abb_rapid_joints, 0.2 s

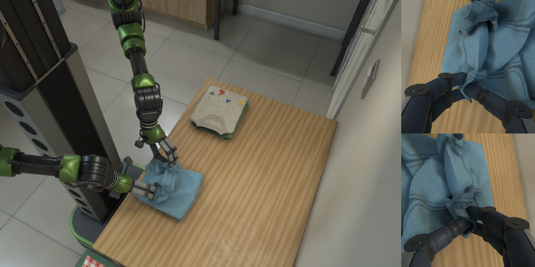R joints -27 -40 116 15 -64 12, 287 -90 838, 70 33 -63, 69 -9 72, 0, tips 0 -4 141, 12 6 144, -12 6 145. L joints -47 -35 115 9 -63 35, 284 37 838, 70 -32 -64, -69 -10 -71, 0, tips 0 4 141, 12 -9 145, -12 -9 145. Torso joints 717. Base. Camera 642 -437 1805, -26 53 -81, 90 44 -1
T_ROB_R: MoveAbsJ [-26.7,-40.0,116.3,15.3,-63.8,11.8], vmax, fine, tool0;
T_ROB_R: g_MoveTo 0.0;
T_ROB_R: Set_thumb [0.0,-4.2,141.0];
T_ROB_R: Set_index [11.5,6.5,144.2];
T_ROB_R: Set_middle [-11.5,6.4,144.6];
T_ROB_L: MoveAbsJ [-47.4,-35.5,114.8,9.3,-62.7,35.4], vmax, fine, tool0;
T_ROB_L: g_MoveTo 0.0;
T_ROB_L: Set_thumb [0.0,4.4,140.8];
T_ROB_L: Set_index [11.5,-9.0,144.9];
T_ROB_L: Set_middle [-11.5,-8.7,145.0];
Set_torso [716.5];
Set_base [0.0,0.0,0.0];

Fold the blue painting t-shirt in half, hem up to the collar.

T_ROB_R: MoveAbsJ [-26.3,-39.8,116.6,15.8,-65.4,11.8], vmax, fine, tool0;
T_ROB_R: Set_thumb [0.0,13.8,131.0];
T_ROB_R: Set_index [11.5,-9.5,136.2];
T_ROB_R: Set_middle [-11.5,-9.6,136.6];
T_ROB_L: MoveAbsJ [-46.7,-35.2,114.8,10.2,-63.9,34.7], vmax, fine, tool0;
T_ROB_L: Set_thumb [0.0,-12.6,130.8];
T_ROB_L: Set_index [11.5,9.0,135.9];
T_ROB_L: Set_middle [-11.5,9.3,136.0];
Set_base [0.1,0.1,0.0];
